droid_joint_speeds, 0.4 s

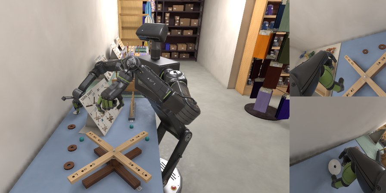R joints 68 59 -97 85 -131 86 -49, 452 -479 18, 0 0 -100, -6 -100 0, 39, tips 15 10 116, 15 84 116, 6 43 74, -10 40 66, -21 39 60. L joints 80 59 -46 117 70 -102 48, 460 268 375, 0 0 -100, -100 0 0, 38, tips 15 -11 114, 15 -83 115, 6 -43 74, -10 -40 66, -21 -39 59. Torso joints 462. Base. Camera 737 939 772, -51 -75 -42, -83 56 1

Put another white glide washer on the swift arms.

[-0.02, -0.02, -0.01, -0.02, -0.01, -0.02, 0.01, 0.59, 0.000, 0.000, 0.000, 0.000, 0.000, 0.000, 0.000, 0.000, 0.000, 0.000, 0.000, 0.000, 0.000, 0.000, 0.000, 0.00, 0.00, 0.00, 0.00, 0.00, 0.00, 0.00, 0.60, 0.000, 0.000, 0.000, 0.000, 0.000, 0.000, 0.000, 0.000, 0.000, 0.000, 0.000, 0.000, 0.000, 0.000, 0.000, 0.000, 0.000, 0.000, 0.000]
